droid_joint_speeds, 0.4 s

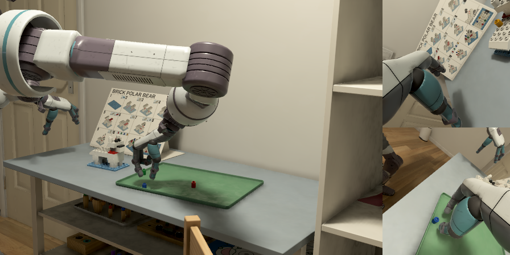R joints 88 89 -88 122 110 -45 -64, 458 -359 61, 0 0 -100, 17 98 0, 14, tips 21 34 153, 23 82 155, 9 54 93. L joints 77 52 -67 129 13 -74 40, 680 148 142, 40 26 -88, -84 48 -24, 119, tips 22 14 152, 30 -130 154, 6 -130 154. Torso joints 431. Camera -1048 -1081 567, 92 34 -20, 35 -94 3

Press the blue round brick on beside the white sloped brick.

[-0.05, 0.02, -0.02, 0.03, -0.03, 0.06, -0.01, 0.88, 0.000, 0.000, 0.000, 0.000, 0.000, 0.000, 0.000, 0.000, 0.000, 0.00, 0.00, 0.00, 0.00, 0.00, 0.00, 0.00, 0.00, 0.000, 0.000, 0.000, 0.000, 0.000, 0.000, 0.000, 0.000, 0.000, 0.000]
